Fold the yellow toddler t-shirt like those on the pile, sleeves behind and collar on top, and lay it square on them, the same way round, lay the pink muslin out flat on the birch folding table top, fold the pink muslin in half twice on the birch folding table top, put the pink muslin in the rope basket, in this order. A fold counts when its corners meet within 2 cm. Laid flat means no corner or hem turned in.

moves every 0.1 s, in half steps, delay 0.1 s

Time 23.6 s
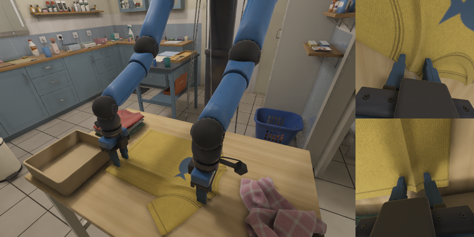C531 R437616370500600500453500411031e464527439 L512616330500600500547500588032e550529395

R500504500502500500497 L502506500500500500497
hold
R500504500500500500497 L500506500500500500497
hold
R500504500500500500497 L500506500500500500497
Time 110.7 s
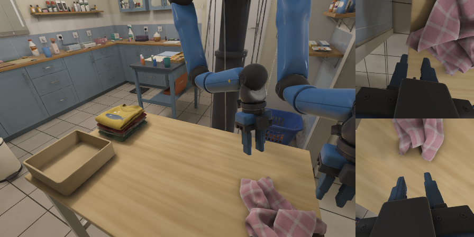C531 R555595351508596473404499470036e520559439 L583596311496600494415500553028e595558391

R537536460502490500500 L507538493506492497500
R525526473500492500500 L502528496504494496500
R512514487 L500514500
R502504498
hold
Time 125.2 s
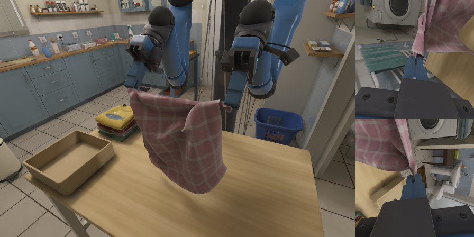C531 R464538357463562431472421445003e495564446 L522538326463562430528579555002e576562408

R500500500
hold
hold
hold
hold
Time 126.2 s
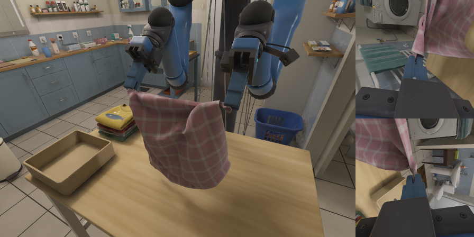C531 R463538357463562430472421445003e495564446 L522538326463562430528579555002e576562408

hold
hold
hold
hold
hold
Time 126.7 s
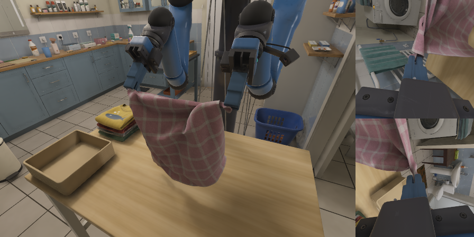C531 R463538357463562430472421445003e495564446 L522538326463562430528579555002e576562408

hold
hold
hold
hold
hold
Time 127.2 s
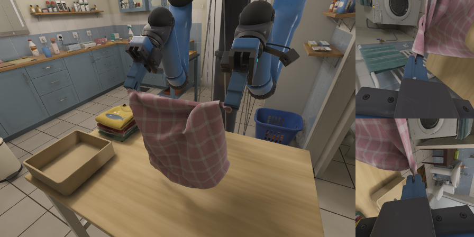C531 R463538357463562430472421445003e495564446 L522538326463562430528579555002e576562408

hold
hold
hold
hold
hold
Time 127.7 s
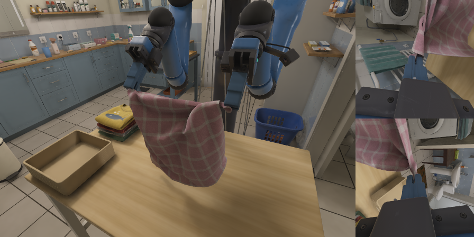C531 R463538357463562430472421445003e495564446 L522538326463562430528579555002e576562408

hold
hold
hold
hold
hold
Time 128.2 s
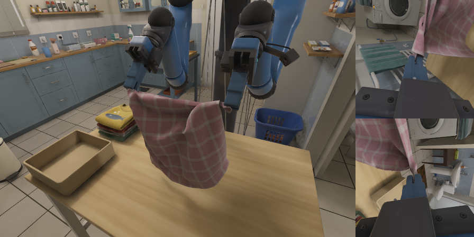C531 R463538357463562430472421445003e495564446 L522538326463562430528579555002e576562408

hold
hold
hold
hold
R490500485500500498500 L494500485
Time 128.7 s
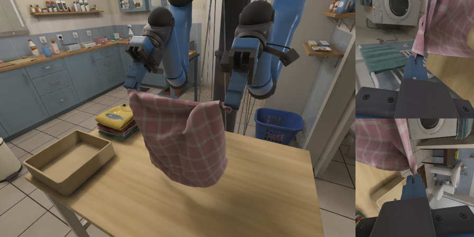C531 R463538357463562430472421445003e495564446 L522538326463562430528579555002e576562408

R479502469 L486502468
R474506461502500498500 L481506453502500498500
R473512457504500498500 L482512452
R478516467 L486516464502500498500
R490518485502500498500 L494518483504500498500
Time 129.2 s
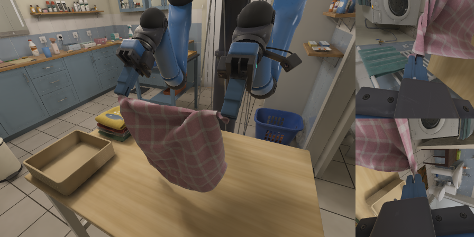C531 R458540349464564432470423444003e492561441 L518540317464563431529578556002e574559403

R503524506502500498500 L504524504504500498500
R511530523504500498500 L512530521502500498500
R516536534504500498500 L516536532502500498500
R518538536504500498500 L520540537504500498500
R518538534 L520538535
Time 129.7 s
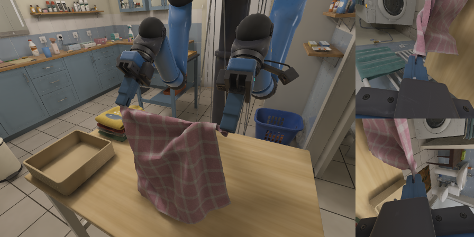C531 R459547351465566434469425441003e493564446 L519547319465566433531575558002e576562406

R516536532 L518536532502500498500
R514536532502500500500 L516536532
R516534532502500498500 L516532532
R516532532 L519532530502500498500
R516532532 L519534530
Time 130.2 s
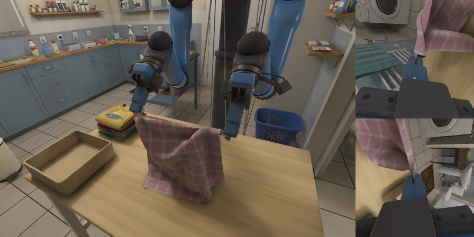C531 R464558360466568435469427440003e497569458 L524558328465567435531574560002e584567416

R518534532502500500500 L516534532
R518534532 L518532532
R516534532502500498500 L518534532502500498500
R516534532 L516534532
R516534532 L516534532
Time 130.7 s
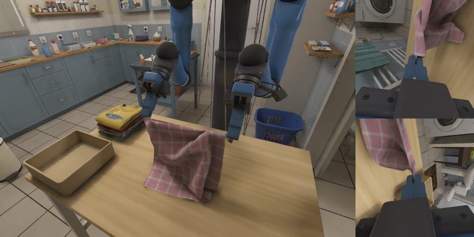C531 R468567369466569436468427439003e501571472 L529567337466569436532573561002e591570427

R516534532502500500500 L516534532
R516534532 L516534532
R517534530 L517534530
R517534530 L517536530
R515536530 L517536530
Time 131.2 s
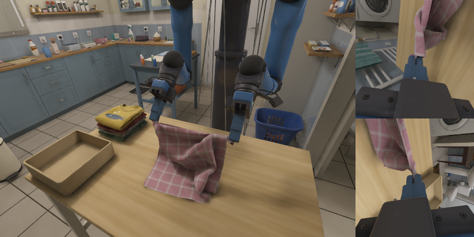C531 R473577377467570436468428438003e503572485 L533577346466569436532572561002e600572438

R515536530 L517536530
R517536530 L517536530
R517536530 L517536530
R515536530 L517536530
R515536530 L517536530
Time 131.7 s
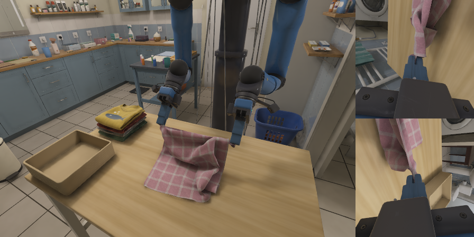C531 R477587386467570436468428438003e504570499 L538587354466569436532572561002e609571448

R516536532 L517536530
R516536532 L517536530
R515536530 L517534530
R515536528 L515534530
R517536530498500500500 L515536528
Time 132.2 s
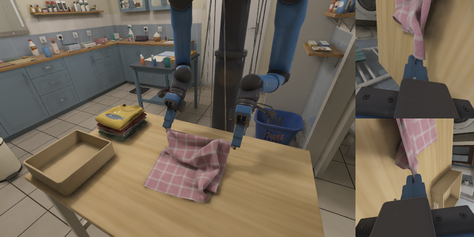C531 R482597394467570436468428438003e503567511 L542597362466569436532572561002e618569456

R517536530 L517538528
R517536530 L517536530
R516534532500500502500 L516532532498500502500
R516530532498500502500 L518532532
R518526534 L520528535498500500500
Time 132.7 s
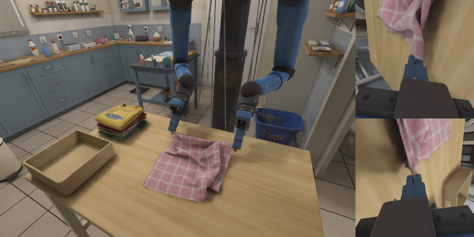C531 R486607403466569436468427439003e499563520 L547607371466568436532573560002e627565462

R518522536498500502500 L520522537498500500500
R515518530 L517516530498500502500
R512512521 L512510521
R507504513 L507506511
R502502504500500500500
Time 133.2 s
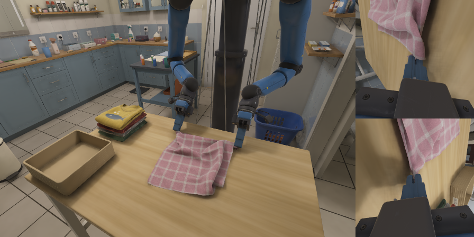C531 R490612411465567434469426441003e491560526 L551612379465567434531574559002e636561464

R500500500 L500500500
hold
hold
hold
R495488493 L497488494
R492476485 L492476485
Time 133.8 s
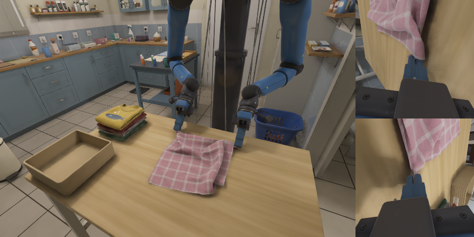C531 R491612411466567434469426441003e491559526 L551612380465567434531574559002e636561464

R487464476502500498500 L489464475502500498500
R483454470504500498500 L486454468
R482450468 L484450466504498498500
R480452467502502498500 L482452466
R480452465 L482452466502500498500
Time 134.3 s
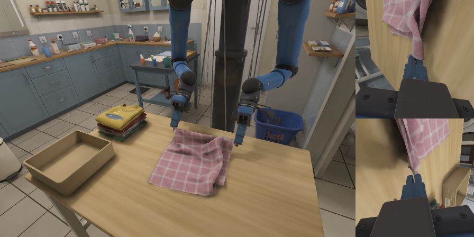C531 R487602405466569435468427439003e498562522 L548602373466568436531573561002e629565463

R480450463 L482450464
R480450465 L482450462
R480452465 L482452462
R478452463500500502500 L482452462498500500500
R478452463 L482452462
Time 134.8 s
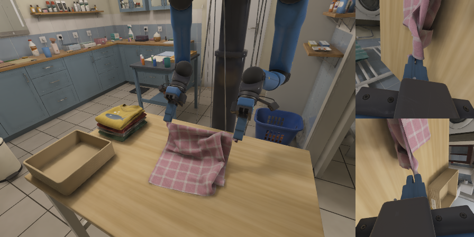C531 R482589395467569436467428439003e503567510 L543589363466569436532572562002e617569455

R478452463 L480452461
R478452463 L480452461
R476454463 L482454462
R476454463 L483454460
R476454461 L481454459498498500500
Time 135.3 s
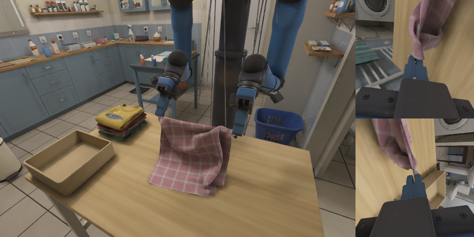C531 R476576385466569436468428439003e504571493 L538576352466569436532573561002e605572443

R478454461498500502500 L481454459
R476456461 L481456459
R476456461 L481456459498500502500
R476456461498502502500 L481456457
R476456461 L481456457
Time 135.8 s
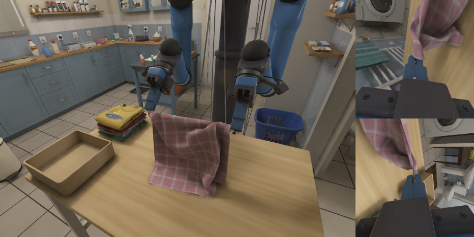C531 R470563374466568435469427440003e501571474 L532563341466568435532573560002e593571429

R477456459498500502500 L481456457498500500500
R475456459498500502500 L481458455496500502500
R473458459498502502500 L481458455496498502500
R475460459498502502500 L481458455496498502500
R475460459498502502500 L479460455
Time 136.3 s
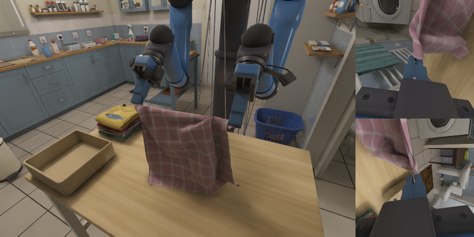C531 R464551362466566434469425441003e497568457 L526551329465566434531575558002e583566415

R475460459498502504500 L481462455
R478468465 L484468462498500502500
R485478476498500502500 L489476473
R491488491 L497488488498498500500
L502496496
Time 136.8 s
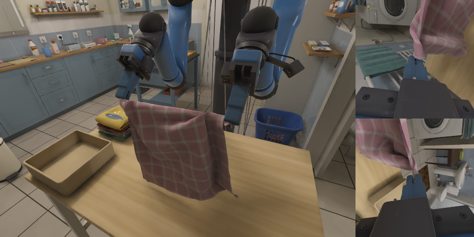C531 R458542352465565432470424443003e493563444 L521542319463565433530576557002e576561404

hold
hold
hold
R498502500
hold
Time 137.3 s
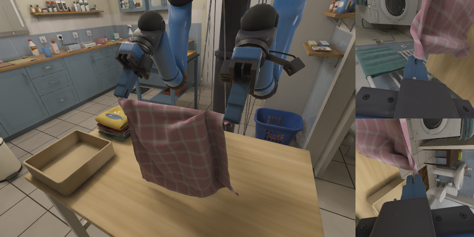C531 R458541352465564432471423443003e492563444 L521541319464564433530576557002e575560404

hold
hold
hold
hold
hold
